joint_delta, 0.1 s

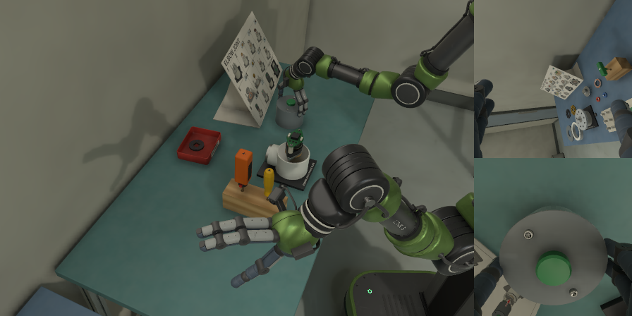R joints 37 14 75 -13 -51 -160, 504 -559 898, 0 0 -100, -62 79 0, 102, tips 0 -60 146, 12 59 147, -12 59 147. L joints 15 30 111 0 -109 0, 717 390 1312, 92 25 -32, -31 -8 -95, 126, tips 0 75 145, 12 -74 147, -12 -74 147. Torso joints 777. Base. Camera 696 751 1888, 1 -72 -70, -100 -1 0

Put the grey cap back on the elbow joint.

R500499506500496499485t500532500i500471500m500472500 B500500500
